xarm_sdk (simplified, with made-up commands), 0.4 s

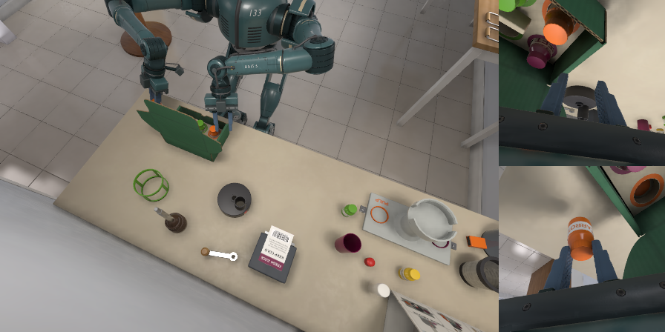R 520 -173 909, 29 -18 -94, 50 87 -1, 28. L 511 110 894, 45 22 -87, -44 90 0, 38. Base. Camera 914 384 1612, -38 -16 -91, -41 91 1
right.set_servo_cartesian([520.4, -173.5, 909.2, -179.3, 20.1, 150.4])
right.set_gripper_position(218)
left.set_servo_cartesian([510.5, 110.0, 893.6, -179.7, 30.1, -153.4])
left.set_gripper_position(295)
base.move(0.0, 0.0, 0.0)

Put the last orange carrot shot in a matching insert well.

right.set_servo_cartesian([557.9, -99.2, 944.3, -179.4, 20.0, 155.4])
right.set_gripper_position(187)
left.set_servo_cartesian([524.7, 207.8, 894.5, -179.8, 30.0, -153.4])
base.move(0.1, 0.1, 0.0)
